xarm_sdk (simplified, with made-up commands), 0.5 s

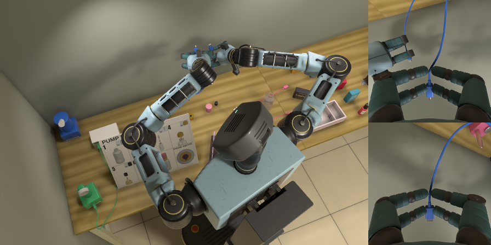R 560 -265 379, 79 14 -59, -17 99 0, 3, tips 19 -10 109, 19 10 109, -19 13 111, -19 -13 111. L 524 -157 475, 71 -38 -59, 47 88 0, 4, tips 19 10 109, 19 -10 109, -19 -11 110, -19 11 110. Base. Camera -132 309 1472, 40 -24 -89, -56 -83 -3
right.set_servo_cartesian([560.1, -265.0, 379.4, 179.7, 53.6, -170.5])
right.set_gripper_position(25)
right.move_thumb(18.6, -9.6, 109.1)
right.move_index(18.6, 9.8, 109.2)
right.move_middle(-18.6, 12.8, 110.7)
right.move_ring(-18.6, -12.8, 110.7)
left.set_servo_cartesian([524.3, -157.0, 475.2, -180.0, 53.8, 152.2])
left.set_gripper_position(28)
left.move_thumb(18.6, 10.0, 109.3)
left.move_index(18.6, -9.9, 109.4)
left.move_middle(-18.6, -10.9, 109.5)
left.move_ring(-18.6, 11.0, 109.6)
base.move(0.0, 0.0, 0.0)

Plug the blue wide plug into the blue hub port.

right.set_servo_cartesian([559.5, -265.5, 379.6, 179.7, 53.6, -170.5])
right.move_index(18.6, 9.9, 109.1)
right.move_middle(-18.6, -11.1, 84.7)
right.move_ring(-18.6, 11.1, 84.8)
left.set_servo_cartesian([523.5, -157.6, 475.6, -180.1, 53.8, 152.2])
left.set_gripper_position(26)
left.move_thumb(18.6, 9.4, 109.3)
left.move_index(18.6, -10.0, 109.4)
left.move_middle(-18.6, 11.0, 85.7)
left.move_ring(-18.6, -11.0, 85.8)
base.move(4.0, 3.3, 1.1)
